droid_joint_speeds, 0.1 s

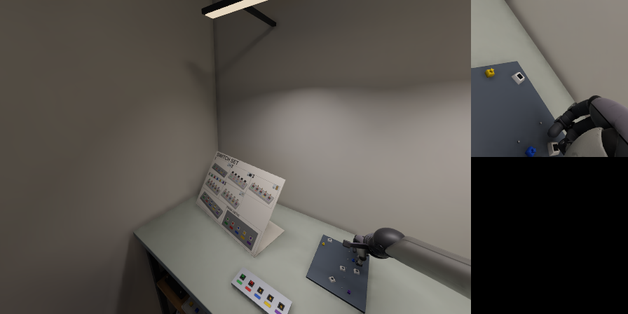R joints 128 53 26 81 -87 -34 48, 597 -374 28, 2 6 -100, 94 -35 0, 15, tips 14 20 91, 14 58 92, 6 37 62, -8 34 55. Torso joints 711. Base. Camera 144 5 563, 93 7 -36, 7 -100 0

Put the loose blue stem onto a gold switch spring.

[-0.09, -0.03, -0.03, -0.01, -0.05, 0.10, 0.08, 0.91, 0.000, 0.000, 0.000, 0.000, 0.000, 0.000, 0.000, 0.000, 0.000, 0.000, 0.000, 0.000, 0.000, 0.000, 0.000, 0.00]
